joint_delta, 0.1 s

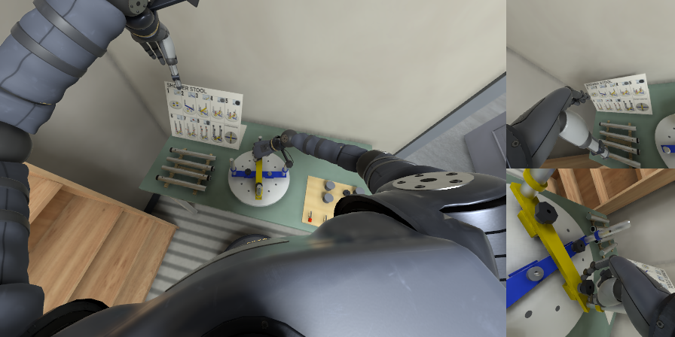R joints 29 40 -57 74 87 -35 -88, 532 -208 86, 37 -4 -93, 10 100 0, 6, tips -1 32 124, 33 62 125, 7 45 69, -10 40 63, -22 41 56. L joints 87 17 -67 91 52 -97 63, 603 24 539, 0 0 -100, -100 0 0, 96, tips 15 12 123, 21 -106 124, 4 -106 125, -13 -107 122, -28 -104 102. Torso joints 845. Base. Head -20 62. Camera 111 -22 820, 44 -16 -88, -34 -94 0

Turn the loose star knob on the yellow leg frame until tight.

R500501500501500500500494t516511499i491485495m500500499r500500500l500500499 L500500500501500500500500 B500500500 E501500
